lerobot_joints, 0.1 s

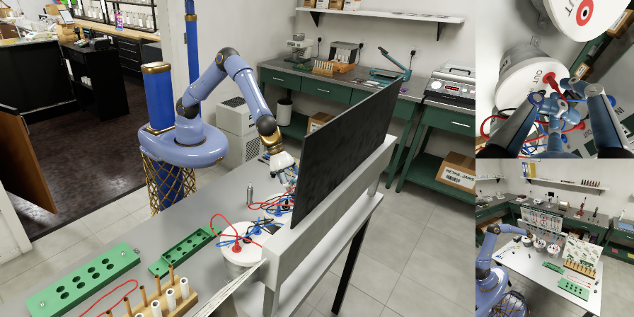R joints -12 37 -26 94 45 23 -39, 693 -60 152, 55 -2 -83, 83 -6 55, 26, tips 0 28 102, 15 9 147, -15 8 146. Torso joints 580. Base. Camera 1103 -832 794, -56 65 -51, 75 66 2
{"j1.pos": -12.2, "j2.pos": 37.3, "j3.pos": -25.7, "j4.pos": 94.1, "j5.pos": 45.5, "j6.pos": 22.9, "j7.pos": -38.6, "grip.pos": 18, "thumb_x.pos": 0.0, "thumb_y.pos": 28.3, "thumb_z.pos": 102.3, "index_x.pos": 15.1, "index_y.pos": 9.1, "index_z.pos": 146.5, "middle_x.pos": -15.2, "middle_y.pos": 8.5, "middle_z.pos": 146.2, "t1.pos": 580.4, "forward.pos": 0.0, "left.pos": 0.0, "turn_left.pos": 0.0}

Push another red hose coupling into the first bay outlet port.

{"j1.pos": -13.6, "j2.pos": 33.9, "j3.pos": -27.5, "j4.pos": 96.7, "j5.pos": 43.5, "j6.pos": 23.9, "j7.pos": -38.2, "grip.pos": 19, "thumb_x.pos": 0.0, "thumb_y.pos": 28.3, "thumb_z.pos": 102.2, "index_x.pos": 14.2, "index_y.pos": 8.8, "index_z.pos": 145.7, "middle_x.pos": -14.9, "middle_y.pos": 8.5, "middle_z.pos": 146.3, "t1.pos": 580.4, "forward.pos": 0.2, "left.pos": 0.0, "turn_left.pos": 0.0}
